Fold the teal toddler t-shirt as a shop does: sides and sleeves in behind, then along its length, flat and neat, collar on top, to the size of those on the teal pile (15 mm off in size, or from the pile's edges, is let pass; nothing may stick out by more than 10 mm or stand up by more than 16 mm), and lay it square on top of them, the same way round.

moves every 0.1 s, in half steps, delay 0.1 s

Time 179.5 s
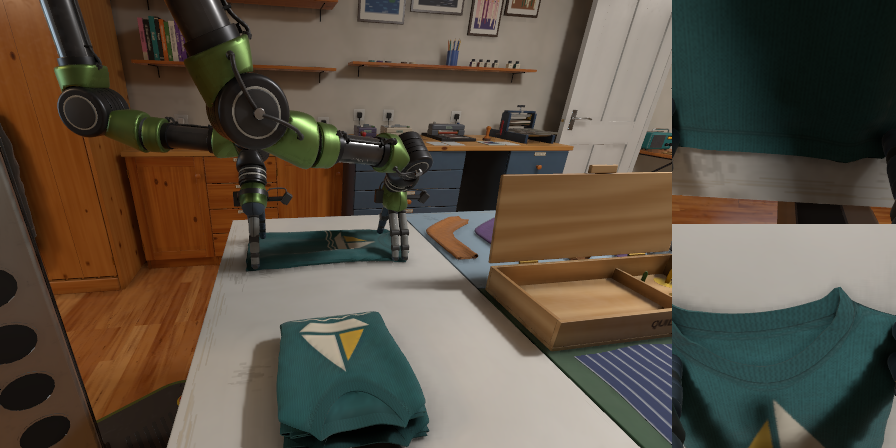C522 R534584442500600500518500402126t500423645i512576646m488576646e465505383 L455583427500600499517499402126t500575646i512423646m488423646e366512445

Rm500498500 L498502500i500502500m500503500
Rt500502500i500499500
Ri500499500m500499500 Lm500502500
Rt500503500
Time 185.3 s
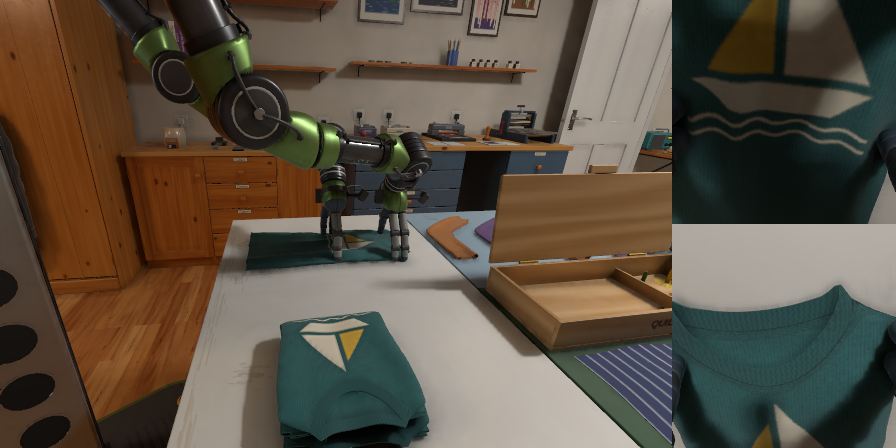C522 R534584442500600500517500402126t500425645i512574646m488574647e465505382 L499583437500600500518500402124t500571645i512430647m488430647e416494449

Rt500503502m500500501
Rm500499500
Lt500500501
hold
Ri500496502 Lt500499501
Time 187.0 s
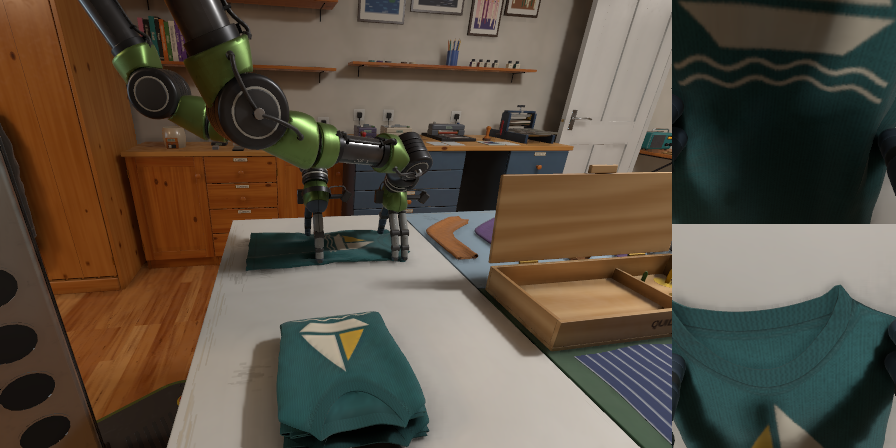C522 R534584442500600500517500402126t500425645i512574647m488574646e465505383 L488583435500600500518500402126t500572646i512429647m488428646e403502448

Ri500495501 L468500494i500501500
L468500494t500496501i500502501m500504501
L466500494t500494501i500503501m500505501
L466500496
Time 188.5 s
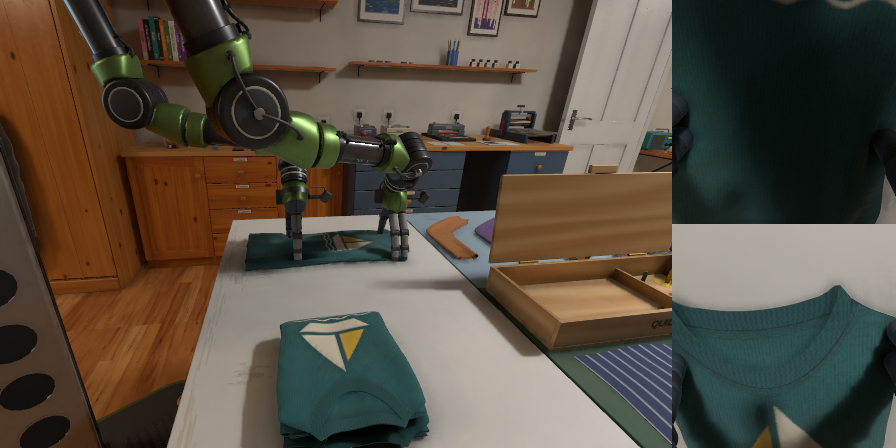C522 R534584442500600500518500402126t500425646i512573647m488574646e465505383 L477583433500600500518500402120t500569646i512431647m488432647e389507447

L468502494t500503499i500498499m500497499
L465502492t500503499i500498499m500497499
L465502492t500503500m500497500
Rt500502500 L465500492i500498500m500497500
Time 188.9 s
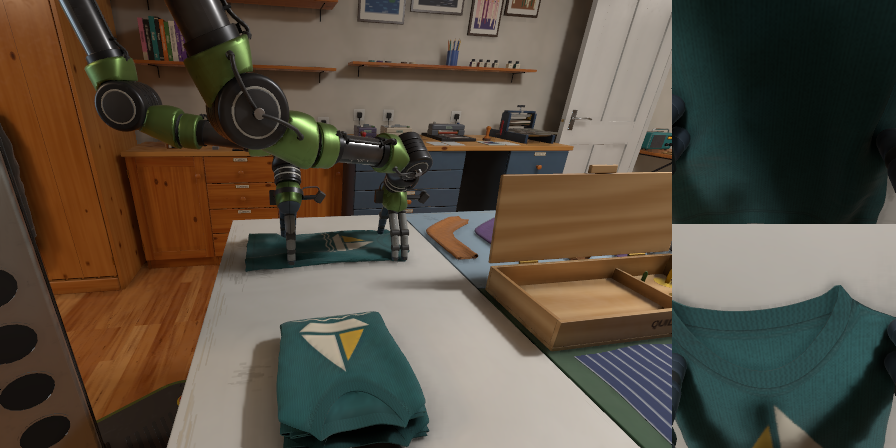C522 R534584442500600500518500402126t500425646i512574647m488574646e465505383 L472583432500600500518500402125t500571645i512429647m488430647e385509446

Ri500498500 L465500492
L466500494
Rt500502501 L466502494
Ri500498501 L468502494t500501500i500500501
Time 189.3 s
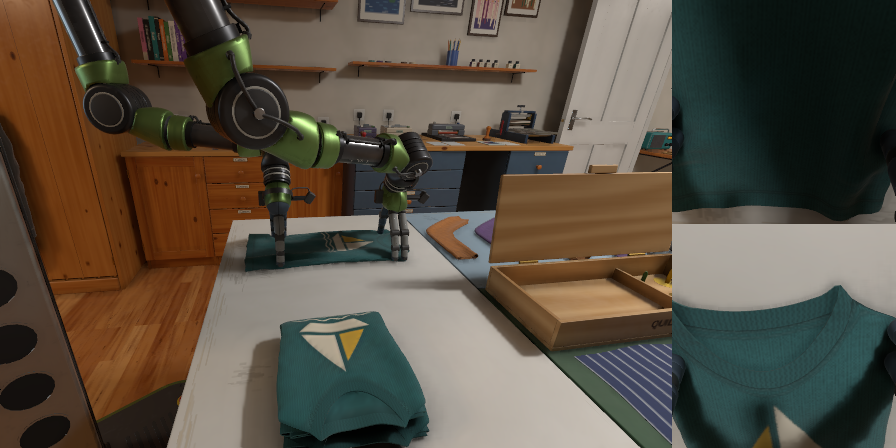C522 R534584442500600500518500402126t500425645i512574646m488574646e465505383 L467583430500600500518500402126t500574646i512426646m488426646e379510446

L467502492
L467500492
Rt500503502 L465502492
L465502492m500500501
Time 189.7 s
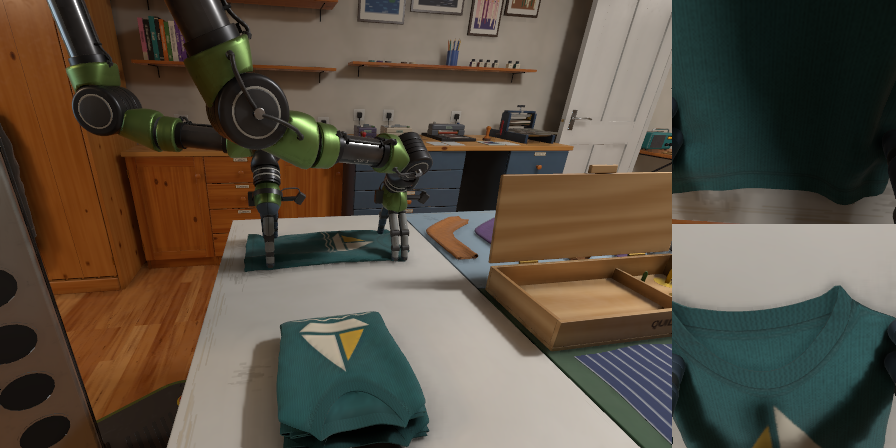C522 R534584442500600500517500402126t500425645i512574646m488574646e465505383 L461583429500600500518500402126t500575645i512425646m488426646e373511446

L465502492
L468500494
Ri500499501 L476502495
Li500502501m500502501
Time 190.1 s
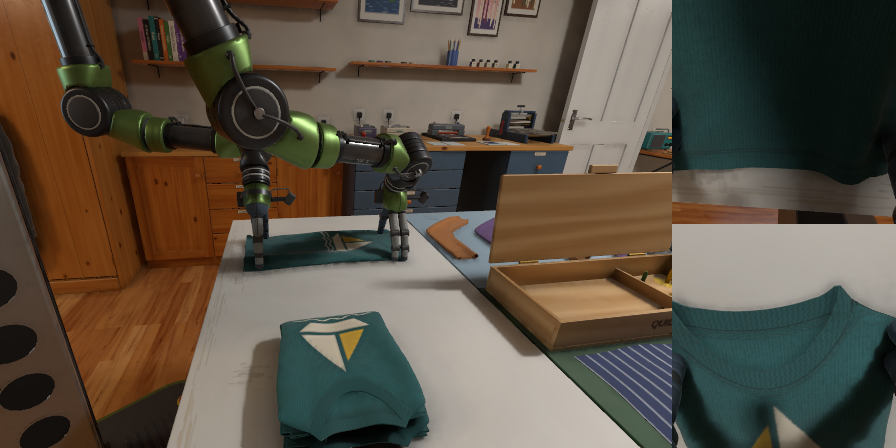C522 R534584442500600500518500402126t500425646i512574647m488574646e465505383 L456583428500600500518500402126t500575645i512425646m488424647e368512445

Lm500503500
Li500503500
hold
Rt500502500 Li500502500
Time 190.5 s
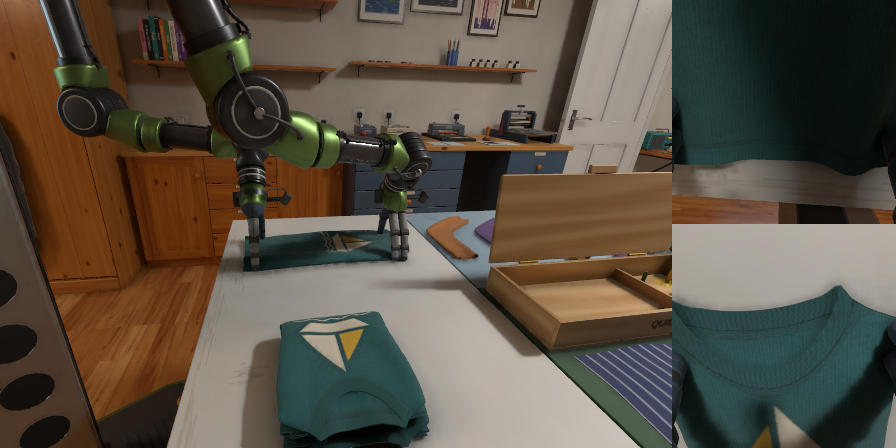C522 R534584442500600500518500402126t500425646i512574647m488574646e465505383 L454583428500600500518500402126t500575645i512426647m488426646e366512445

Lm500502501
hold
L498500500
R498498498i500499500 L498496500i500501501
R498490496 L498490500498500500500
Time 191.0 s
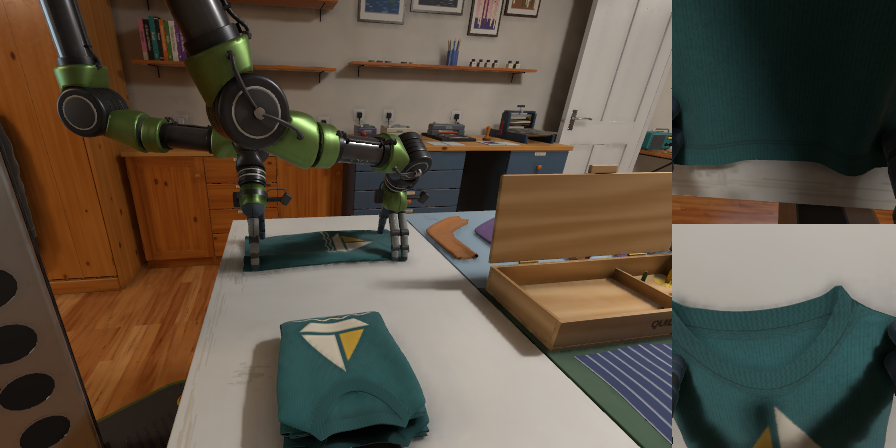C522 R534584442500600500518500402126t500425645i512574647m488574646e465505383 L454583428500600500518500402126t500575645i512426646m488426646e366512445

R498480496t500501501 L498480500
R498470496 L500470502
R496458494500498500500t500499500i500501499 L504458506i500499500m500499500
R495448490i500501500 L507448512
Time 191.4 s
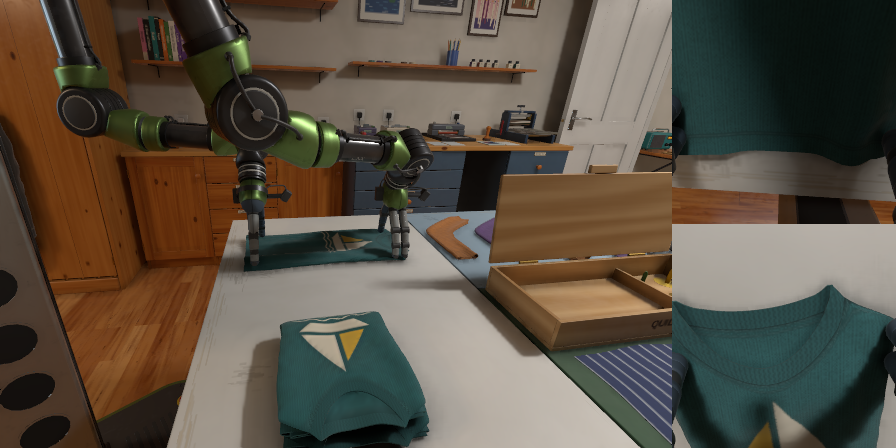C522 R534581442500600500517500402126t500426646i512573647m488574646e464506382 L454581428500600499518499402126t500575646i512427647m488427647e366512445

R495440482 L513440519
R495438476 L518438527
R494440470 L522442533
R494446470 L522448533
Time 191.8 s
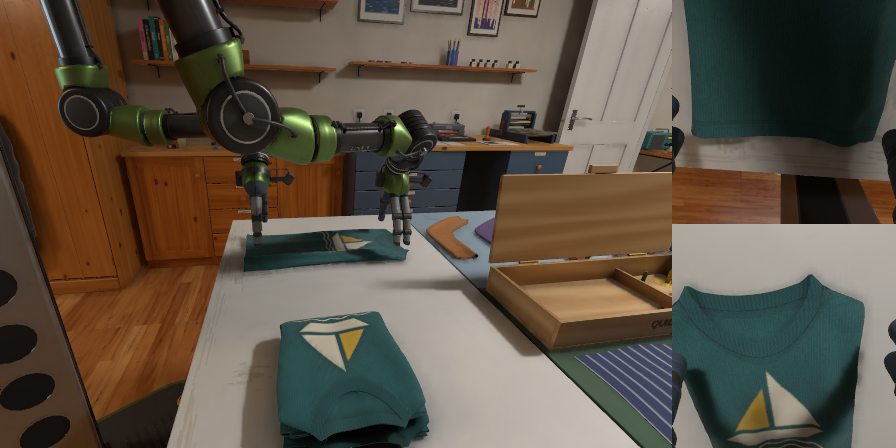C522 R534572439500600500518500402126t500426646i512574647m488574646e462507380 L457571431500600499518499402126t500575646i512426647m488426647e367512446

R494460474 L520460527
R495474482 L513474519
R497486490
hold
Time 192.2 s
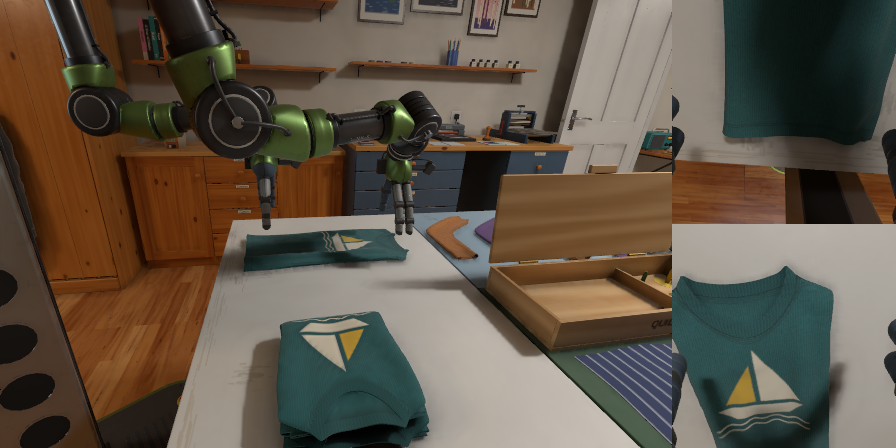C522 R533564435500600500518500402126t500426646i512574647m488574646e460508378 L460564436500600499518499402126t500575646i512426647m488426647e371512446

hold
hold
R496496498498486500500t500501500i500498500m500498501 L500498504t500498501i500502501m500502501
R492494496496472498500t500506502i500495501m500494502 L502498508502502500500t500493503i500505502m500505502
R492494494492462496500t500502501i500499500m500498501 L505498510502500500500t500497500i500502500m500501500
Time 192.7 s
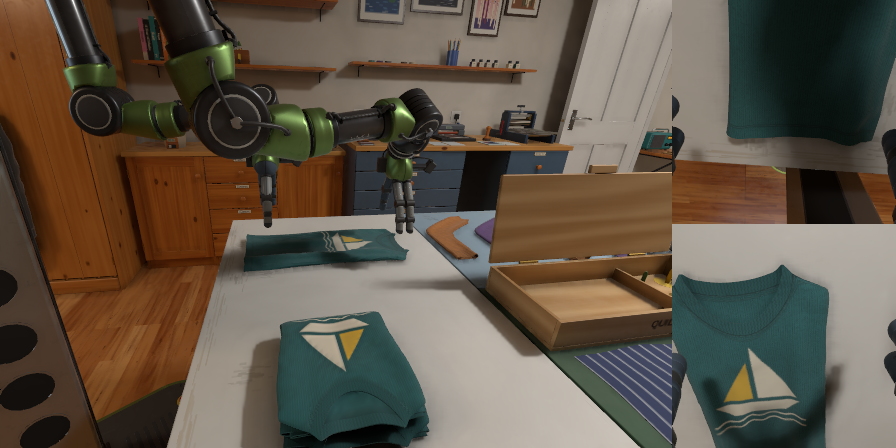C522 R533564434500600499520499402126t500426646i512573647m488574646e460508377 L461563436500600499518499402126t500574646i512426647m488426647e371511447

R490494495490460497500t500508503i500495502m500493502 L505500510t500493503i500506502m500506502
R490494493488460495500t500500498i500499499m500499499 L503500510t500501498i500500498m500500498
R490494493488460495500t500501498i500497499m500498499 L503500510500498500500t500499498i500502498m500502498
R490494493488458493500m500499498 L505498510i500501498m500501498
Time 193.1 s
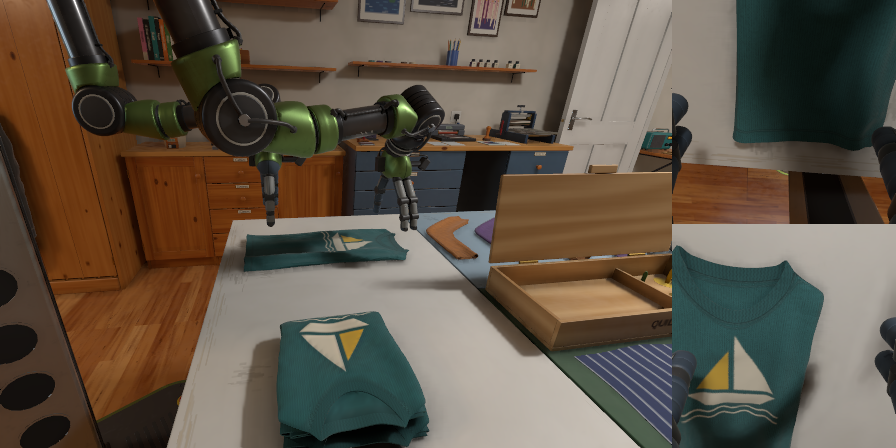C522 R532563433503600494542494410119t500432648i512569648m488568648e462507379 L462563438500600500518500402120t500568648i512431648m488431648e373511447

R490494493488458493500t500503499i500497499m500497499 L505498510500496500500t500498499i500503499m500503499
R490494493487460491500t500503500i500499500m500499500 L505498510500496500500t500498501i500502501m500502501
R490494493487460491500t500509502i500494501m500495501 L505500510500494500500t500490502i500508502m500508502
R488494493489460491500t500503500i500497500m500497500 L507500510t500497500i500503500m500503500
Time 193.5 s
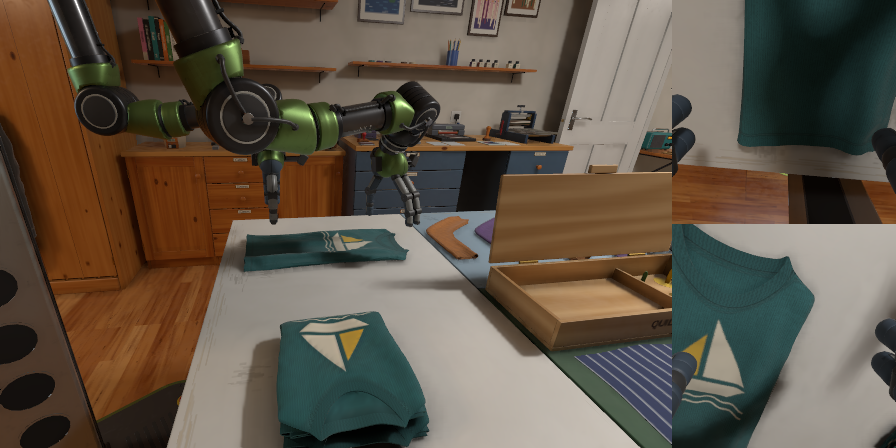C522 R531562431510599488563485424115t500433646i512566647m488566647e462507380 L463563440500600500520500402117t500568646i512434647m488434647e374511447

R487496491489460489500t500505501i500496501m500496501 L507500510500494498500t500498499i500503499m500503499
R487496491489460489500t500513501i500490501m500490501 L507498510500494498500t500499499i500502499m500502499
R487496491489460487500t500502499i500497499m500497499 L507500510500494500500t500496500i500502500m500502500
R485496491491460486500t500500499i500498499m500498499 L507500510500494500500t500486502i500510502m500510502
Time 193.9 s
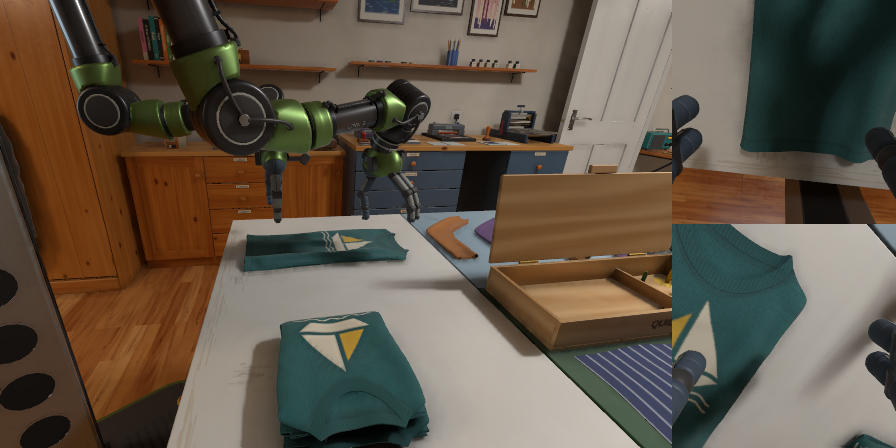C522 R529561430520597486578476442102t500441647i512560648m488560648e459508381 L464563442500600500523500403107t500563646i512438647m488439647e374511447

R485496491493460486500t500500499i500500499m500499499 L506500508500492500500t500496500i500504500m500504500
R485498489493460488500t500511501i500493501m500493501 L504500508500492500500t500501499i500499499m500499499
R487498489495460486500t500500499i500501500m500501500 L506498508502492500500t500498500i500502500m500502500
R487498489495460486500t500503500i500496500m500496500 L507500510502492500500t500500499i500501499m500501499
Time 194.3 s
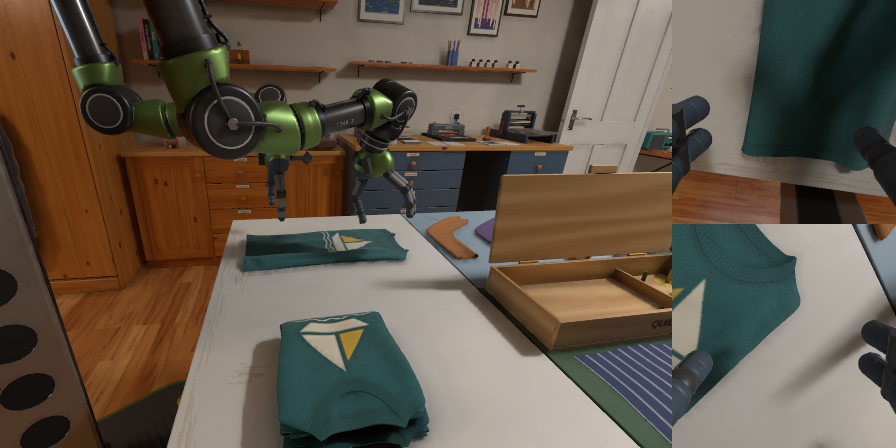C522 R528561428531594488587467464094t500445646i512556647m488556647e455509379 L466563443500600500527500404095t500556646i512444647m488444647e375511448

R487498489497460486500t500499499i500499499m500499499 L509500510500490500500t500496500i500504500m500504500
R487498489497460488500t500503500i500499500m500499500 L507500510500490500500t500487500i500510501m500510501
R485498487497458488500t500511499i500493500m500493500 L509498510500490498500t500497500i500504500m500504500
R485498489497458488500t500501500i500499500m500499500 L508498508500490498500t500497500i500503500m500503500
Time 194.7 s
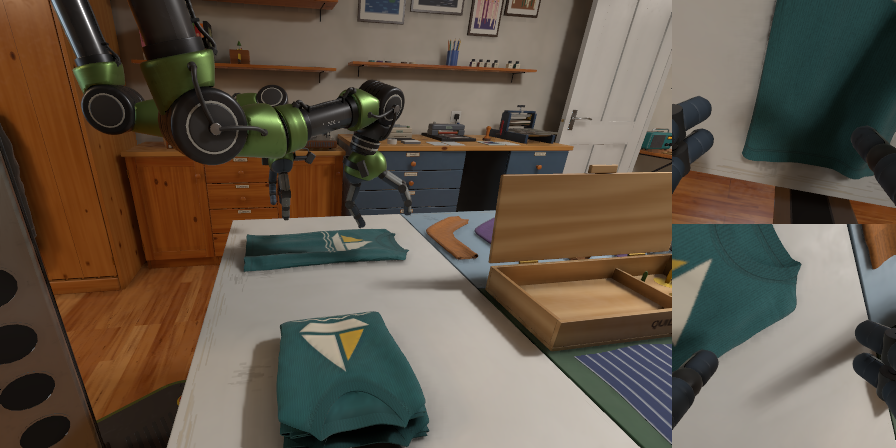C522 R526561426541591495590459487089t500448646i512553647m488553647e450510376 L467563445499600500533500405087t500552646i512447647m488447647e377511448

R485498487499458488500t500507500i500493500m500493500 L508500508500490500500t500494499i500507499m500507499
R485500489501460490500t500498500i500498500m500498500 L508500508500488500500t500500499i500499499m500499499
R485500487501458490500t500501500i500497500m500497500 L508500508500488500500t500495500i500504500m500504500
R485500487501458490500t500502500 L508500508500488500500t500502500i500501500m500501500
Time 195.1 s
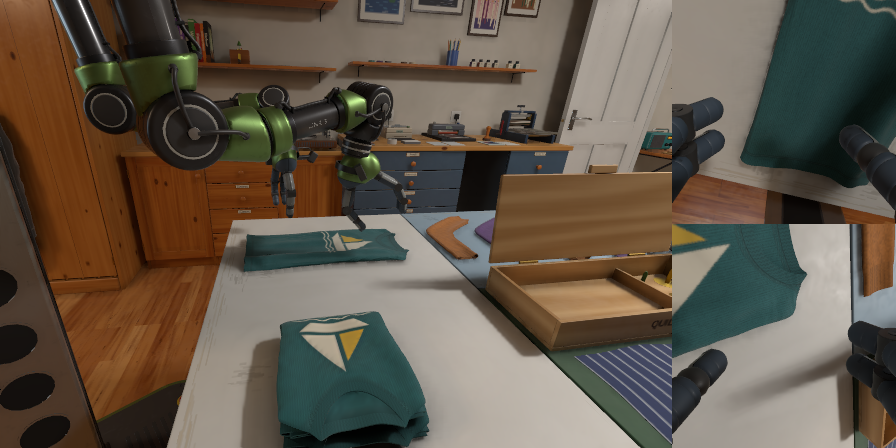C522 R524561425547588506588453510077t500454646i512548647m488548647e444511372 L469563447500600500538500408074t500545646i512453647m488454647e377510448

R485498487502458492500t500507500i500496500m500496500 L506500508500488500500t500499500i500504500m500504500
R485500489502458494500t500501500i500500499m500499500 L508500508500488500500t500497500i500502500
R485500489502458494500t500507499i500494499m500494499 L508500508500488498500t500497500i500503500m500503500
R487500489502458494500t500500499i500497500m500497500 L508500508500488498500t500496500i500503500m500503500
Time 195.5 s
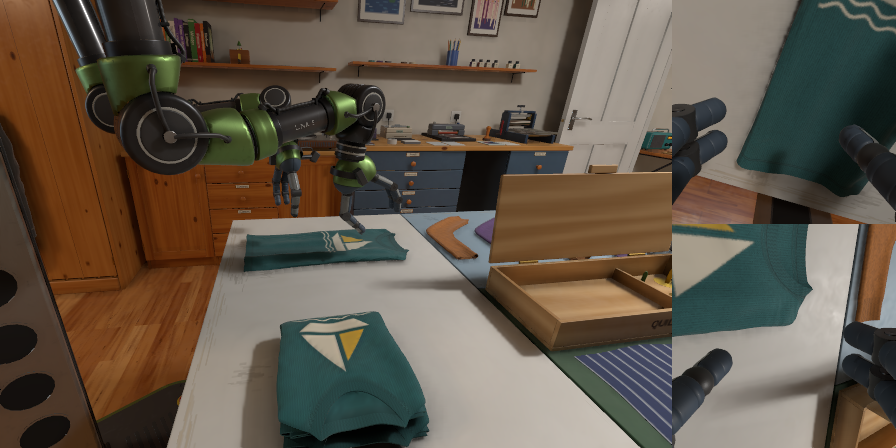C522 R522561423548586519580449531072t500457646i512546647m488546647e439512368 L471564448499600500545500411072t500545646i512455647m488456647e378510449

R487500489502458496500t500504500i500497500m500497500 L508500508502488500500t500491499i500508500m500508500
R485500487502458498500t500510499i500492500m500492500 L508500508502486500500t500499500i500501500m500501500
R485500489502456498500t500502500i500495500m500495500 L510500507500486500500t500493499i500506499m500506499
R485502489500456500500t500502500i500498500m500498500 L510500507500486500500t500501500i500502500m500502500
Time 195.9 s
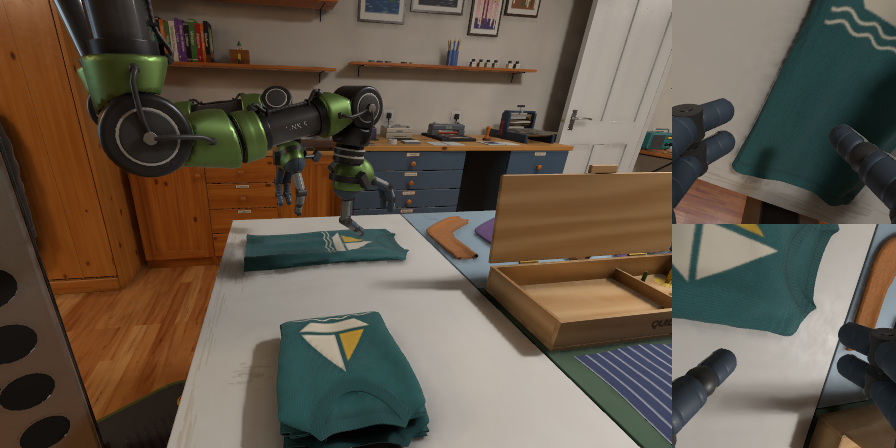C522 R520561421543584532568446550063t500462645i512542646m488541647e435512365 L473564450500600500552501415060t500538645i512460647m488461647e379510449

R487502489500458500500t500496501i500499500m500499500 L510500507500488500500
R485500491498458500500 L508500506500488500500
R485500491498458500500 L508500506500486498500
R486500493496456502500 L508500506500486498500
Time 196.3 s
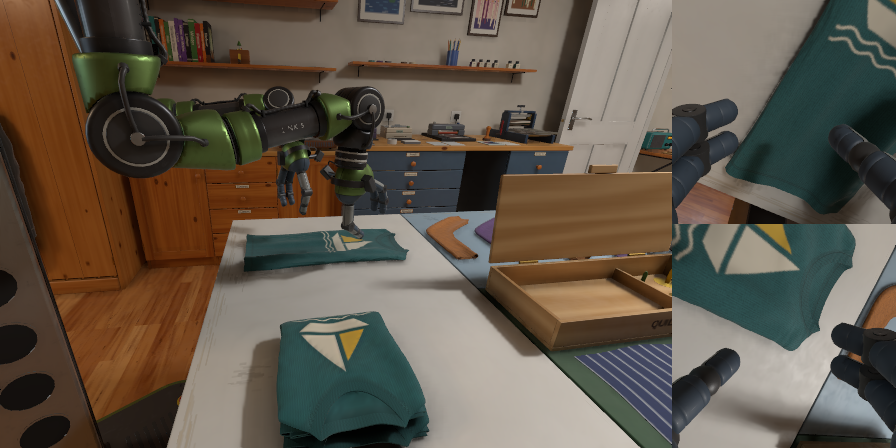C522 R517561419534584542553446566059t500462646i512538646m488538647e433512364 L475564451499600500559500419059t500539645i512462647m488462647e380510449

R485502491496458502500 L508500506500486498500
R488502493494458502500 L508500506500488500500
R488502493494458502500 L508500506500488500500
R488502495492458502500 L510500505500488500500
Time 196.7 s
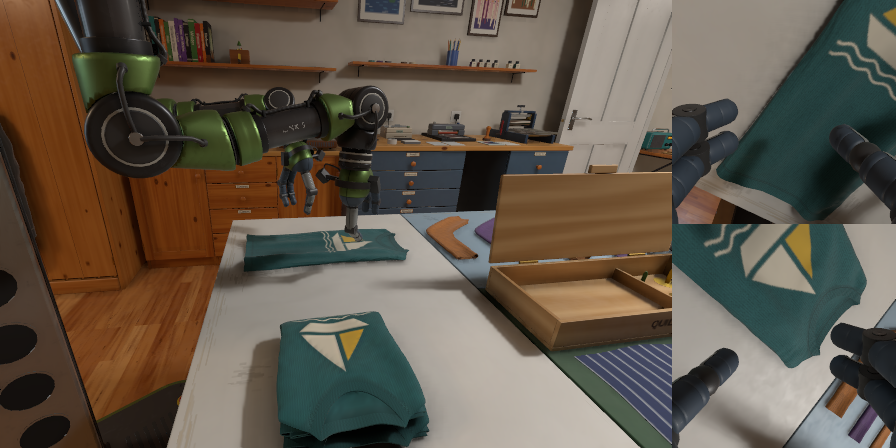C522 R515562418521585548534448578060t500461646i512538646m488538647e434512364 L477564452500600500565500424059t500539645i512462647m488463647e380510449

R486502493490458503500 L508502504500486500500
R486502495490458501500 L508500504500486500500
R486500495490458501500 L508500504502488500500
R486500497488458501500 L508500504502488500500
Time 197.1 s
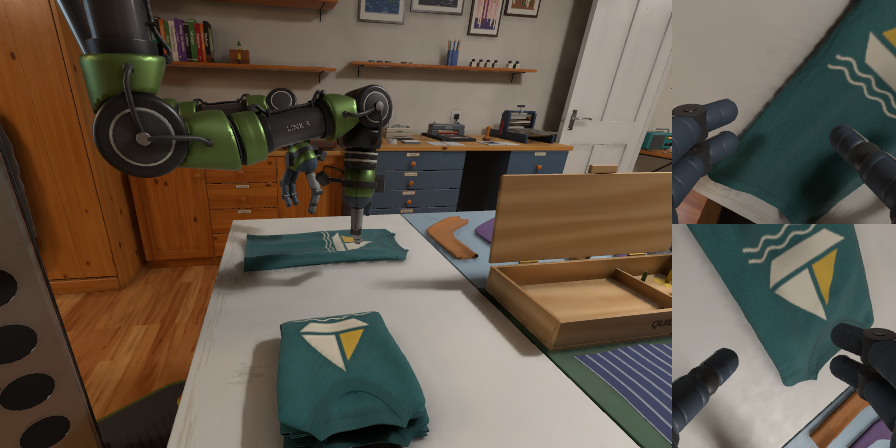C522 R513563417507588547513453587060t500461646i512538646m488538647e435512365 L479565453500600500571500430059t500539645i512462647m488463647e381510449

R486502497488460501500 L508500504500490500500
R486502497488460499500 L508500504500490498500
R486502499488460499500 L508500506500490498500
R484502499486458497500 L508500504500488500500
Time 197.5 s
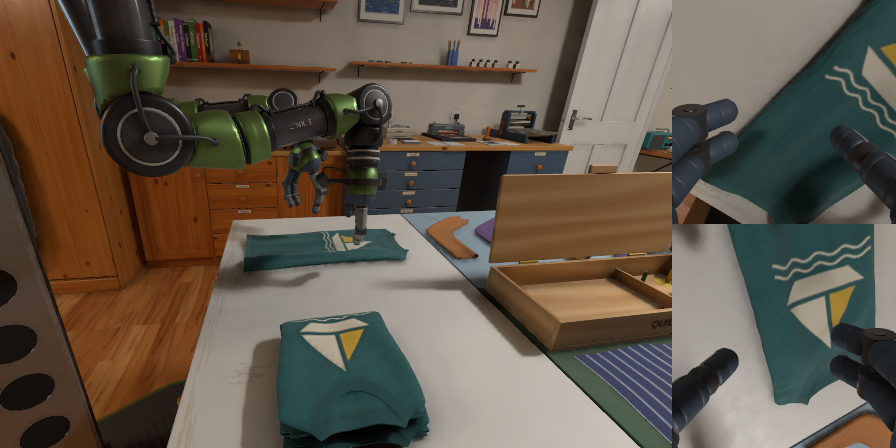C522 R510563416496591541491459591060t500461646i512538646m488538647e437512366 L481565454500600500576500434059t500539645i512462647m488463647e382509450

R486502499486458497500 L508500504500490500500
R486502499486460495500 L508500502500490500500
R486502501486460495500 L508500502500490500500
R484502501486460493500 L508500502500490500500
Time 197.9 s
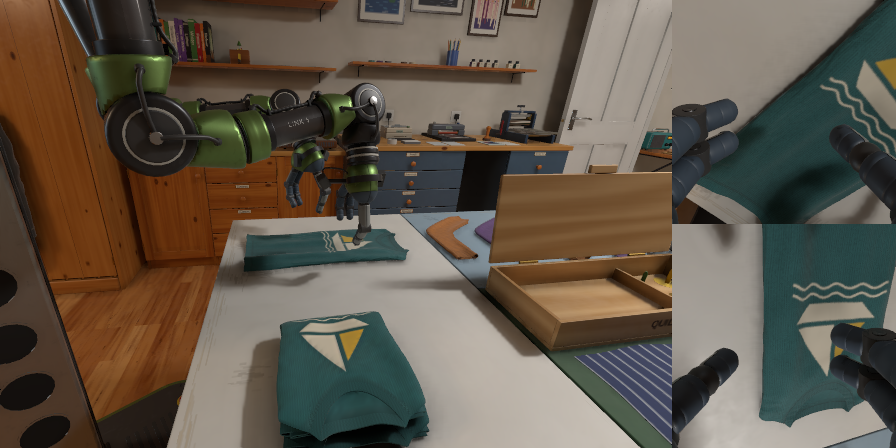C522 R508564416488594531467467588060t500461646i512538646m488538647e437512366 L482565454500600500580500439059t500539645i512462647m488463647e383509450

R484502501488460493500 L506500502500492500500
R484502501488460493500 L506500502500492498500
R486502503487460491500 L506500502500492498500
R486502503487460491500 L508500502500492500500
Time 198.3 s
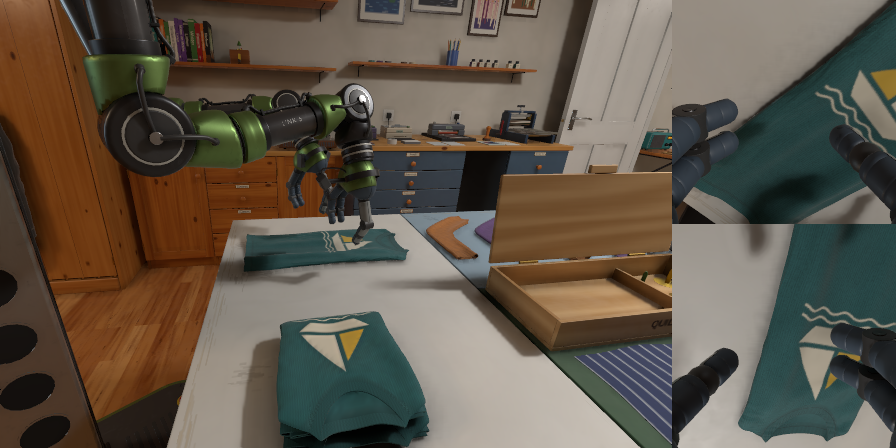C522 R505564416486597520445476580060t500461646i512538646m488538647e436512365 L484565455500600500583500444059t500539645i512462647m488463647e384509450

R486502503489460489500 L508500502500494500500
R486502503491460488500 L508500502500494500500
R486500503491460488500 L506500500502494500500
R484500503491460488500 L506500500502494500500
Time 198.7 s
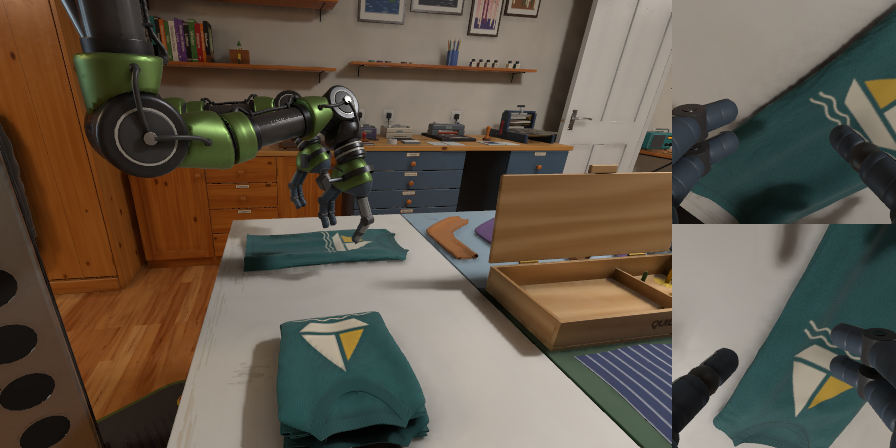C522 R504565416489599510426485566060t500461646i512538646m488538647e433512363 L486566455500600500585500448059t500539645i512462647m488463647e386508450

R484502503493460488500 L506500498500494500500
R486502505493460488500 L506500500
R486502505495458488500 L506500500500496498500
R488502507495458488500 L506500500
